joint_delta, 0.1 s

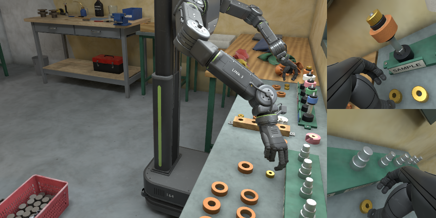R joints 56 72 -88 72 44 -44 85, 487 -595 56, 0 0 -100, 57 -82 0, 39, tips 13 14 105, 20 65 105, 5 65 105, -8 34 56, -17 33 50. L joints 66 52 -103 99 27 -64 103, 526 282 47, 0 0 -100, -87 -49 0, 38, tips 13 -14 104, 20 -65 106, 6 -65 106, -9 -33 56, -18 -33 50. Torso joints 779. Base. Camera 442 -1351 563, -35 83 -43, 92 39 0

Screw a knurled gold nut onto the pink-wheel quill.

R500500500500500500500499t500500500i500499500m500500500r501500500l500500500 L472482497465476522516499t500500500r500500500l500500500 B500500500
